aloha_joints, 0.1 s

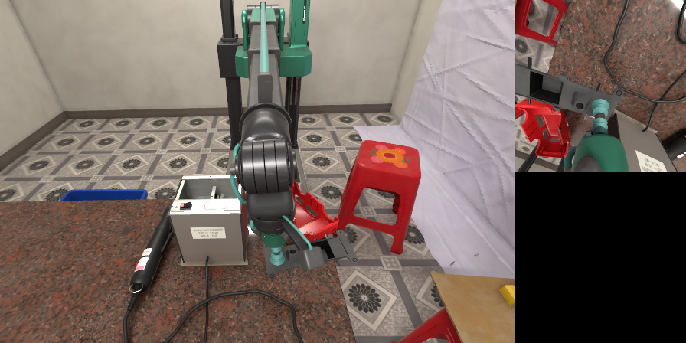R joints 1 88 286 287 5 -87 136, 1105 4 72, 1 9 -100, 68 -73 -6, 0. Torso joints 520. Camera 1382 -20 465, -80 -2 -60, 0 100 -3
[0.013, 1.537, 0.286, 0.287, 0.095, -1.526, 2.372, 0.00, 0.520]

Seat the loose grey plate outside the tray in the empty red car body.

[0.007, 1.555, 0.284, 0.284, 0.085, -1.549, 2.075, 0.00, 0.520]
